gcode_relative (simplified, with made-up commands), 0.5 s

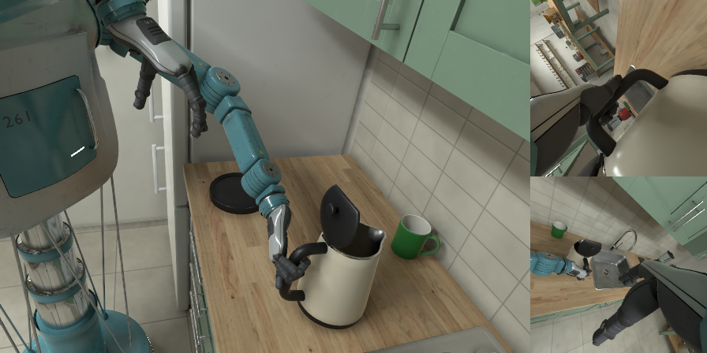R 411 23 446, 0 0 -100, 100 0 0, 96, tips 15 -12 123, 21 106 124, 4 106 125. L 666 147 148, 96 8 -27, -3 98 19, 0, tips 65 -98 76, 23 -57 90, 5 -47 81. Camera 767 -378 713, -34 75 -57, 87 48 11

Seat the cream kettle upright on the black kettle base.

T2 G91 G1 X1.3 Y-1.3 Z19.8 A3.5 B0.8 C-0.1 S0.0
T2 M100 (index) -0.1 2.9 -2.4
T2 M100 (middle) 0.5 3.7 -3.1
